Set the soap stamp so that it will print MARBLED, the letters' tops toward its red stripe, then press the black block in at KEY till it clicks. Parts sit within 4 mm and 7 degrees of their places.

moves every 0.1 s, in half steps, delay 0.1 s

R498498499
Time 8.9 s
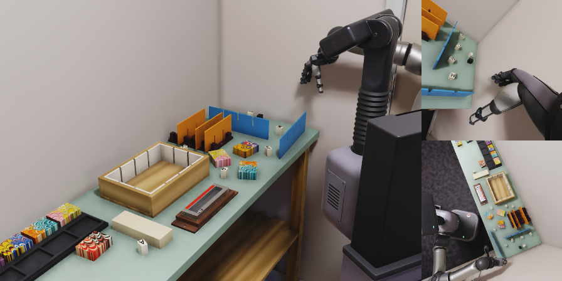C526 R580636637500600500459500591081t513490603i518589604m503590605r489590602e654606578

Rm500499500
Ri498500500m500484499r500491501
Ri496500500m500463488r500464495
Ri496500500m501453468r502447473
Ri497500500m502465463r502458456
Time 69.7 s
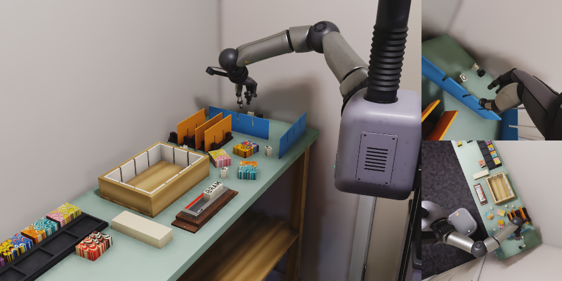C526 R527654648500600498561501579015t513520604i513559606m505536562r491533556e579587601

R539532638504448501500
R532548614504458501500
R520554575503472500500
R510554544502482501500
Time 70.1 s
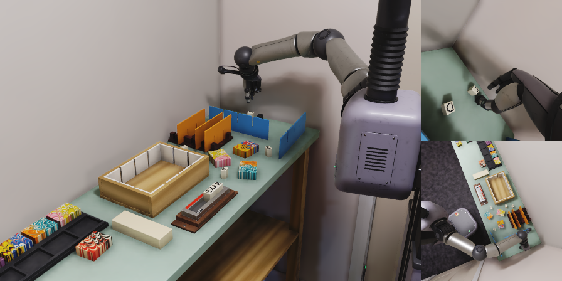C526 R533659669500600499538501592015t513520604i513559606m505536562r491533556e584593604

R505544521
R503532507502496501500
hold
R501508498
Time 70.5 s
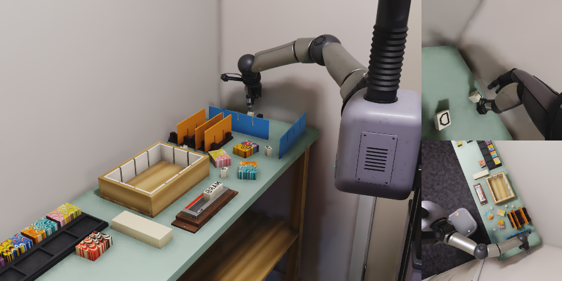C526 R534666674500600499533501594015t513520604i513559606m505536562r491533556e582597604

hold
hold
hold
R500504497
R498510499
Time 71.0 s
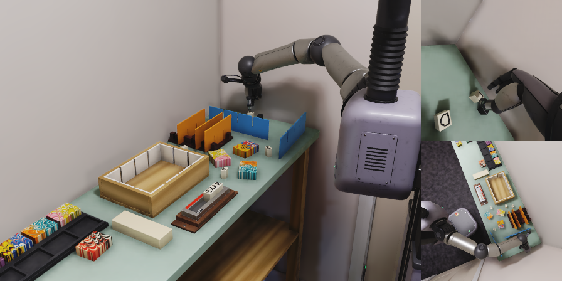C526 R534667674500600500533500594015t513520604i513559606m505536562r491533556e582598604

R497520498
R498528499
R500532497
R500528497
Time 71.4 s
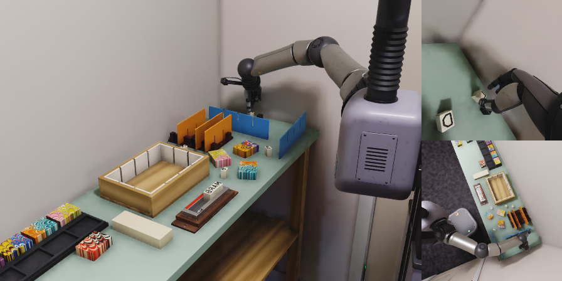C526 R534670674500600500533500594015t513520604i513559606m505536562r491533556e581599604

R500522497
R500514497
hold
hold
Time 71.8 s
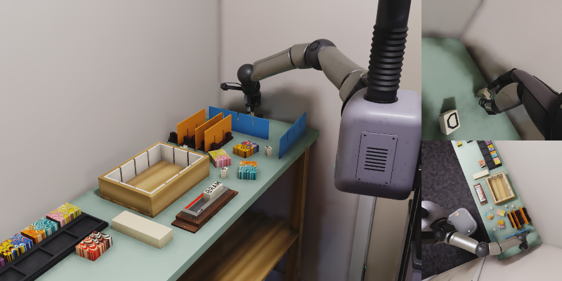C526 R534674674500600500533500594015t513520604i513559606m505536562r491533556e579601604

hold
hold
Rt500504501i500494500
hold
Rt500505500i500494500
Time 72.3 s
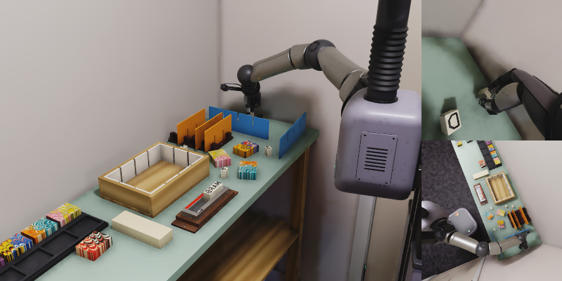C526 R534675674500600500533500594012t513522605i513556606m505536562r491533556e579601604

Rt500506500i501494500
Rt500506500i501494500
Rt500501500i500496500
Rt500505498i500494498m500500499r500500499
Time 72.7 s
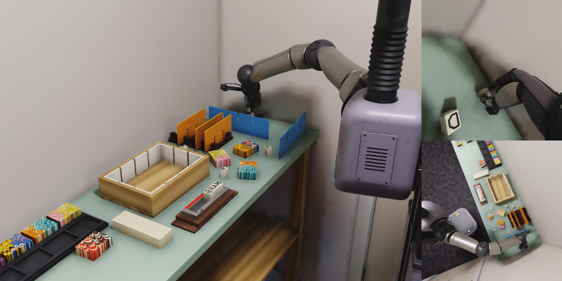C526 R534675674500600500533500594006t513526605i513551606m505536563r491533556e579601604

Rt501509497i502490496m500500498r500500498
Rt501513495i502488495m500500497r500500497
Rt501513496i502489496m500500497
Rt501513496i502488496m500500497r500500498
